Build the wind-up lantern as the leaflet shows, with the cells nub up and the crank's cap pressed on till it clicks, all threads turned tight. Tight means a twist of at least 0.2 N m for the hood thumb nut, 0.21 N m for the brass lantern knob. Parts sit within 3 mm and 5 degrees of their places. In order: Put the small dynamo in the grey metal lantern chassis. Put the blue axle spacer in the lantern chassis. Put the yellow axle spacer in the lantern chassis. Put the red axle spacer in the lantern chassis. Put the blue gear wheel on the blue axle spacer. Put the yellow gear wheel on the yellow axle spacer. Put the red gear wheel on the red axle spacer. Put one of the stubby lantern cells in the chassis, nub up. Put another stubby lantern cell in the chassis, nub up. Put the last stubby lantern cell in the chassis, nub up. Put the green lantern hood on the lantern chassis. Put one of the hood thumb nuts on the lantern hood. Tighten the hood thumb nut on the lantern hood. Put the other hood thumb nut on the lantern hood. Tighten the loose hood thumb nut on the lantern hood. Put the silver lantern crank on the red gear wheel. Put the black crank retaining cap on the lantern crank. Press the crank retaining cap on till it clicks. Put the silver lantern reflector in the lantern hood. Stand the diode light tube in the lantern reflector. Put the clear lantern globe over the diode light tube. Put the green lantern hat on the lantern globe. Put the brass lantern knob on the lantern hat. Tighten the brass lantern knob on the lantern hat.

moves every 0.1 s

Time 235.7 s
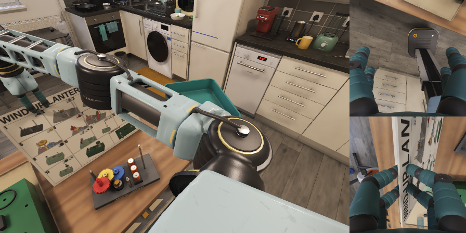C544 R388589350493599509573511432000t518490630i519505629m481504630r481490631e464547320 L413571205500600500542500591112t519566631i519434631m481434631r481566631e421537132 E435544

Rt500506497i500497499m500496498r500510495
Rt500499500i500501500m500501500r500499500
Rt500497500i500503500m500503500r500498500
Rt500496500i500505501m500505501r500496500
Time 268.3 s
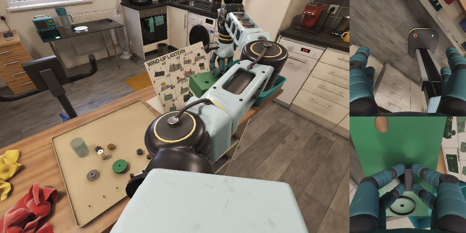C544 R549593411500600500467500594007t519489630i519513630m481513630r481490631e548546335 L423570179500600500512500599112t519566631i519434631m481434631r481566631e453537112 E417544

R500531500
R501533499
R500531499
R500527498
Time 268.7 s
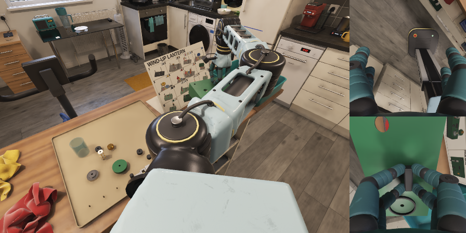C544 R549604412500600500467500595007t519489630i519513630m481513630r481490631e549550335 L423570179500600500512500599112t519566631i519434631m481434631r481566631e453537111 E417544

R500518498
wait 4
R500498499
hold
R500500499
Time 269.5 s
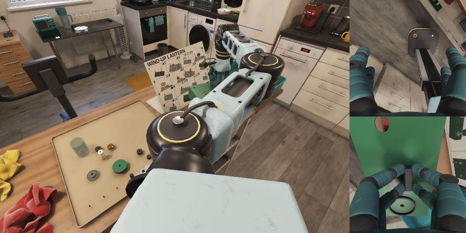C544 R549607412500600500467500595007t519489630i519513630m481513630r481490631e549552335 L423570179500600500512500599112t519566631i519434631m481434631r481566631e453537112 E417544

R500502499
R500504499
R500505499
R500505498
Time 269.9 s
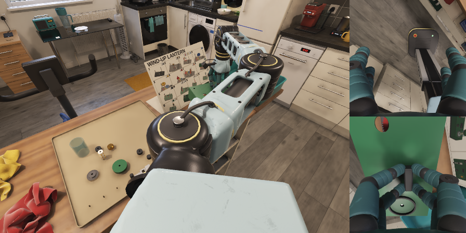C544 R549609412500600500467500595007t519489630i519513630m481513630r481490631e549553335 L423570179500600500512500599112t519566631i519434631m481434631r481566631e453537112 E417544

R500505498
R501505498
R500504499e500507500
R500502499e499506502
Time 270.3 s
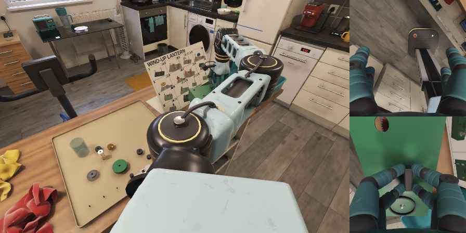C544 R550611411500600500468500595007t519489630i519513630m481513630r481490631e549554335 L423570179500600500512500599112t519566631i519434631m481434631r481566631e453537112 E417544

hold
hold
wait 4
R500499498
hold
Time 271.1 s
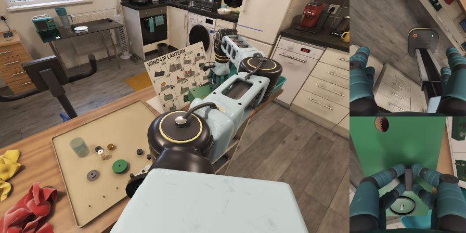C544 R549611412500600500467500595007t519489630i519513630m481513630r481490631e549555335 L423571179500600500512500599112t519566631i519434631m481434631r481566631e453537112 E417544

hold
hold
R499510498
R499522498500499500500
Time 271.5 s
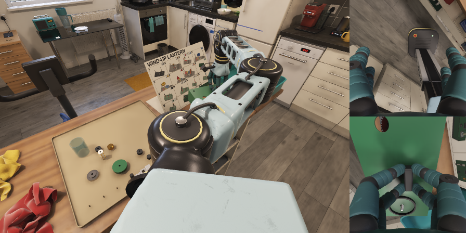C544 R549612411500600500468500595007t519489630i519513630m481513630r481490631e549555335 L423571179500600500512500599112t519566631i519434631m481434631r481566631e453537112 E417544

R499530498
R500529499i500465476m500465476r500533478
R500519499
hold
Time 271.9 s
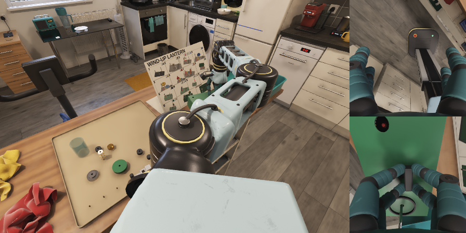C544 R549622411500600500467500594007t519489630i519513630m481513630r481490631e549559335 L423570179500600500512500599112t519566631i519434631m481434631r481566631e453537111 E417544

R500502498
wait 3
R501499499
hold
R501500499
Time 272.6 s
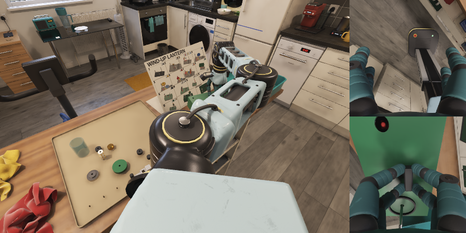C544 R549623411500600500467500594007t519489630i519513630m481513630r481490631e549559335 L423571179500600500512500599112t519566631i519434631m481434631r481566631e453537112 E417544

R501502499
R500504499
R500506499
R500506498
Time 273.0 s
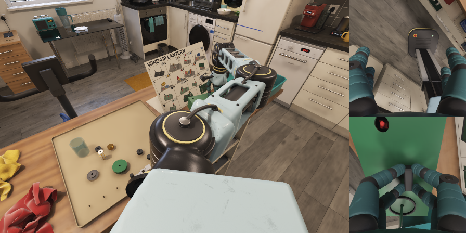C544 R549624411500600500467500594007t519489630i519513630m481513630r481490631e549560335 L423571179500600500512500599112t519566631i519434631m481434631r481566631e453537112 E417544

R500506498
R500505498
R500505499
R501506499
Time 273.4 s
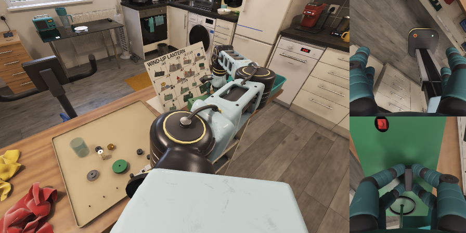C544 R549626411500600500467500594007t519489630i519513630m481513630r481490631e548561335 L423571179500600500512500599112t519566631i519434631m481434631r481566631e453537112 E417544

R500506499
R500506499
R500506499
R500506499
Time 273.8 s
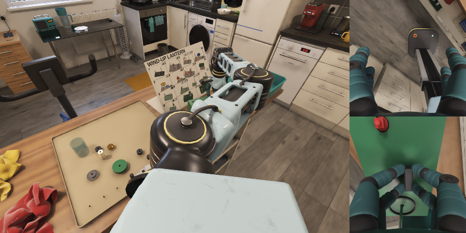C544 R549629411500600500467500594007t519489630i519513630m481513630r481490631e548562336 L423571179500600500512500599112t519566631i519434631m481434631r481566631e453537112 E417544

R501506498
R500505498
R500505499
R500506499
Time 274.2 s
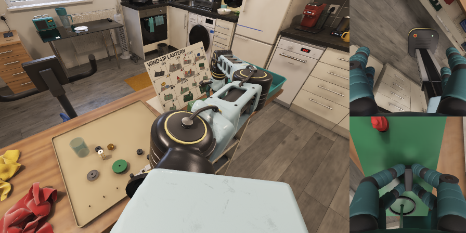C544 R549631411500600500467500594007t519489630i519513630m481513630r481490631e548563336 L423571179500600500512500599112t519566631i519434631m481434631r481566631e453537112 E417544

R500506499
R500505499
hold
hold
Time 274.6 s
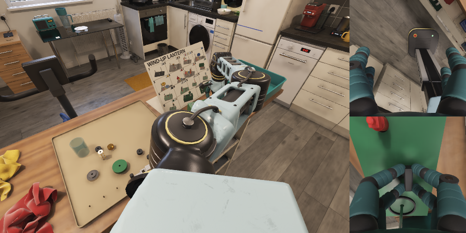C544 R549633411500600500467500594007t519489630i519513630m481513630r481490631e547564336 L423571179500600500512500599112t519566631i519434631m481434631r481566631e453537112 E417544

hold
R500500499t500512494i500480490m500480490r500518491
Rt500500501i500501500m500501500r500500501
Rt500498500i500502500m500502500r500498500
Rt500496500i500504500m500504500r500496500
Rt500494500i500505500m500505500r500492500
Rt500493500i500506500m500506500
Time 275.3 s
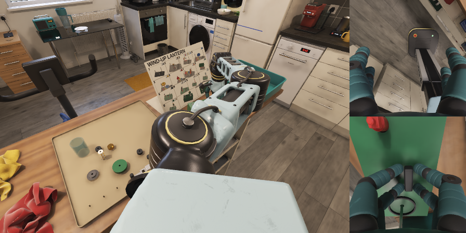C544 R549633411500600500467500594016t519485630i519517631m481517631r481486631e547564336 L423571179500600500512500599112t519566631i519434631m481434631r481566631e453537112 E417544

Ri500503500m500503500r500493500
Rt500498500r500494500
R501491498r500495500
R501477499r500496500
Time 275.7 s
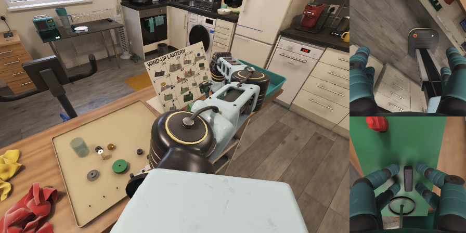C544 R549633411500600500467500594024t519480630i519520631m481521631r481480631e547564336 L423571179500600500512500599112t519566631i519434631m481434631r481566631e453537112 E417544

R500459499r500499500e506485497
R500445499r500502500e506481496
R500438498
R500435498
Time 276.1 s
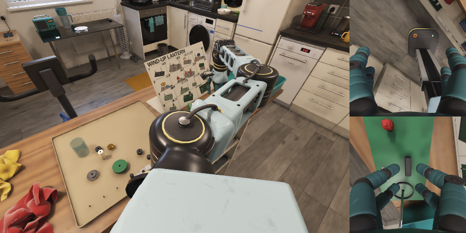C544 R549621411500600500467500594024t519480630i519520631m481521631r481478631e549558335 L423571179500600500512500599112t519566631i519434631m481434631r481566631e453537112 E417544

R500440499
R499447499
R499461499
R499477499
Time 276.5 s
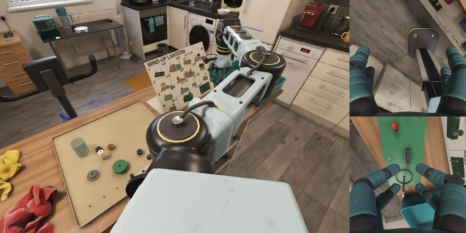C544 R549601411500600500467500594024t519480630i519520631m481521631r481479631e549551335 L423571179500600500512500599112t519566631i519434631m481434631r481566631e453537112 E417544

hold
hold
hold
hold
B500499495
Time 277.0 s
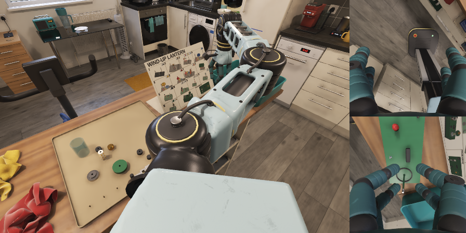C544 R549599411500600500467500594024t519480630i519520631m481521631r481479631e549550335 L423571179500600500512500599112t519566631i519434631m481434631r481566631e453537112 E417544

B498496482
B496491463
B495488448
B494486439
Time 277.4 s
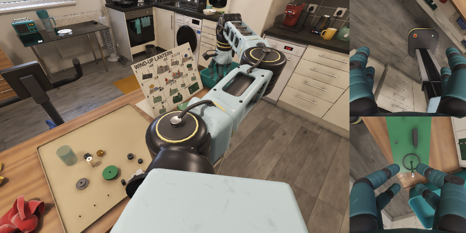C544 R549598412501600500467500594024t519480630i519520631m481521631r481480631e549550336 L423571179500600500512500599112t519566631i519434631m481434631r481566631e453537113 E417544

B494486439
B495487447
B497491463
R499497496 B498496482
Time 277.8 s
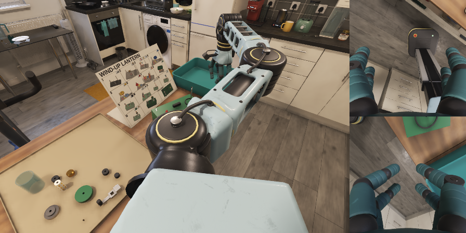C544 R549599411500600500467500594024t519480630i519520631m481521631r481479631e548549334 L423571179500600500512500599112t519566631i519434631m481434631r481566631e452537111 E417544

hold
hold
hold
hold
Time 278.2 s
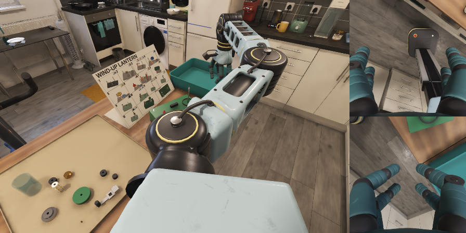C544 R549598411500600500467500594024t519480630i519520631m481521631r481479631e549549336 L423571179500600500512500599112t519566631i519434631m481434631r481566631e453537112 E417544

hold
hold
hold
hold
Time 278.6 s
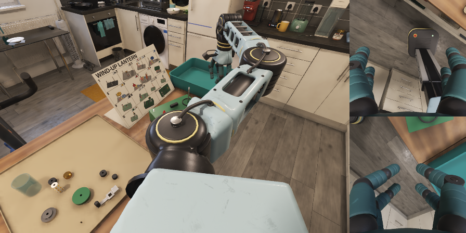C544 R549599411500600500467500594024t519480630i519520631m481521631r481479631e549549335 L423571179500600500512500599112t519566631i519434631m481434631r481566631e453537111 E417544

hold
hold
hold
R490495494500492500500t500492500i500507500m500507500r500493500
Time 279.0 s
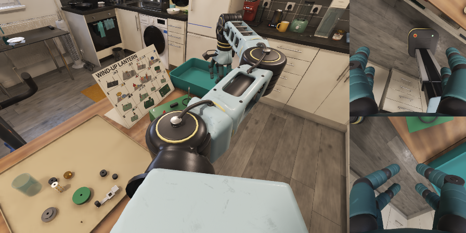C544 R549599411500600500467500594024t519480630i519520631m481521631r481479631e549549335 L423571179500600500512500599112t519566631i519434631m481434631r481566631e453537112 E417544

R478491486500482500500
R460488475500467500500
R445489466500455500500
R434492460500447500500e515502483
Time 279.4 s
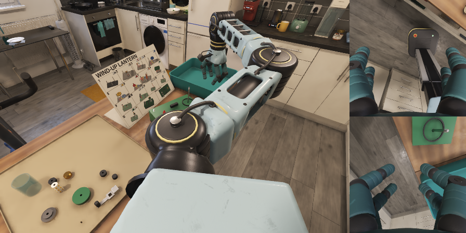C544 R539596406501600501442500581038t519473630i519527631m481527631r481473631e553548331 L423571179500600500512500599112t519566631i519434631m481434631r481566631e453537112 E417544

R428495456499443501500
R426498455499442501500
R426499454498442501500
R427501453498443501500e497504504
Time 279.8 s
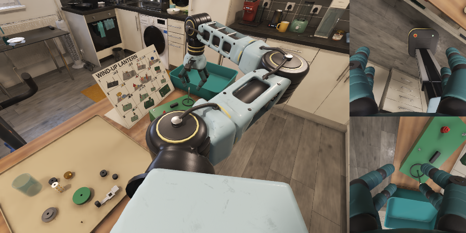C544 R516595393501600501405501531039t519472630i519527631m481527631r481473631e556549327 L423571179500600500512500599112t519566631i519434631m481434631r481566631e453537112 E417544

R428502452498444501500e493506509
R428504451499444501500e489508514
R429505450499445501500e485506518
R430506449499445501500e480505522
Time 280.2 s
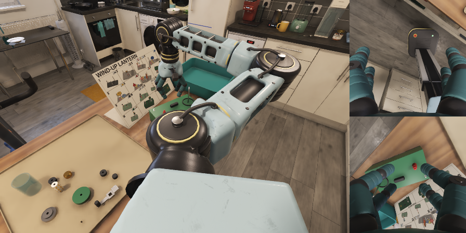C544 R493596378501600501404501471039t519472630i519527631m481527631r481473631e553550331 L423571179500600500512500599112t519566631i519434631m481434631r481566631e453537112 E417544

R431508448499445501500e473503526
R431510447499445501500e468505529
R432512446499445500500e463503531
R434515445499446500500e456504532
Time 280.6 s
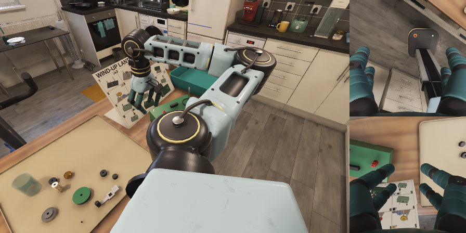C544 R474599364501600501432501427039t519472630i519527631m481527631r481473631e544551340 L423571179500600500512500599112t519566631i519434631m481434631r481566631e453537112 E417544

R436518445499446500500e450503531
R437522444499446501500e444506530
R439526445499446501500
R441531446499447501500
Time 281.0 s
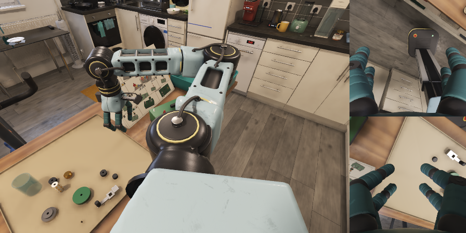C544 R451606345501600501492501400039t519472630i519527631m481527631r481473631e526553350 L423571179500600500512500599112t519566631i519434631m481434631r481566631e453537112 E417544

R445538447499449501500
R450547450499452501500
R455555455499457501500
R464562463499464501500
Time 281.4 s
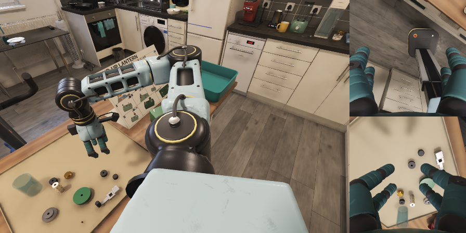C544 R434621330502600500544500410039t519472630i519527631m481527631r481473631e505556355 L423572179500600500512500599112t519566631i519434631m481434631r481566631e453537112 E417544

R473566471500472502500
R483561481500481502500
R490553488500488502500
R496539494
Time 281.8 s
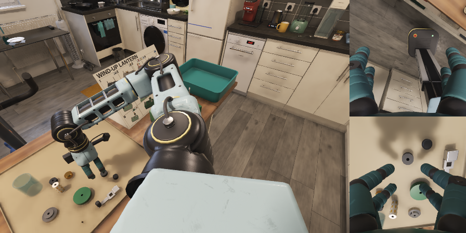C544 R427638323501600500564499424039t519472630i519527631m481528631r481473631e492562354 L424572179500600500512500599112t519566631i519434631m481434631r481566631e454537112 E417544

R499527497
R500515499
hold
hold
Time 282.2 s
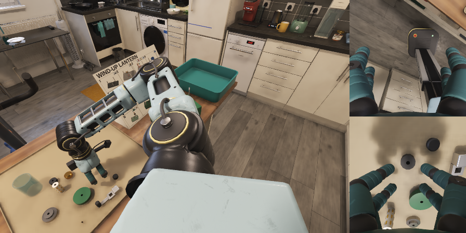C544 R426647322500600500567500426039t519472630i519527631m481528631r481473631e490564353 L424572179500600500512500599112t519566631i519434631m481434631r481566631e454537112 E417544

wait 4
R501500500
R502500501
hold
hold
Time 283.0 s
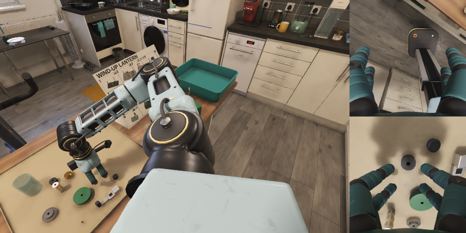C544 R426647322500600500567500426039t519472630i519527631m481528631r481473631e490564353 L424572179500600500512500599112t519566631i519434631m481434631r481566631e454537112 E417544

hold
hold
R501509499500503500500
R501517499499505500500t500505500i500495500m500495500r500505500
R501517499499505500500t500511500i500489500m500489500r500511500
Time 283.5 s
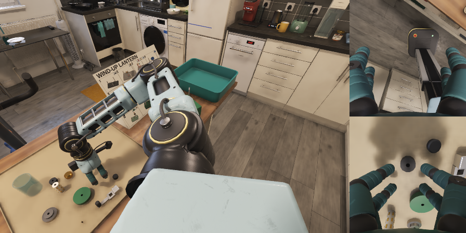C544 R426650322500600500565500424037t519473630i519527631m481527631r481473631e489564353 L423572179500600500512500599112t519566631i519434631m481434631r481566631e453537112 E417544

Rt500511500i500489500m500489500r500511500
Rt500511500i500489500m500489500r500512500
Rt500500499i500498499m500499499r500501499
Rt500503498i500492496m500495497r500505497
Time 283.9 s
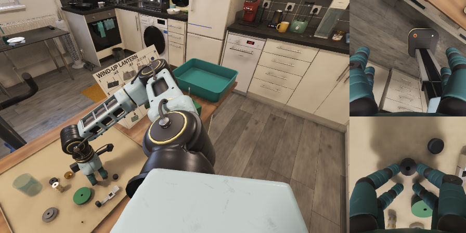C544 R426652322500600499563499423022t519482631i519520632m481515631r481485631e489565353 L424572179500600500512500599112t519566631i519434631m481434631r481566631e453537112 E417544

Rt500507496i500485494m500491495r500509495
Rt500509497m500489496r500511496
Rt500510497i500485495m500491497r500509497
Rt500508498i500487496m500497500r500503500
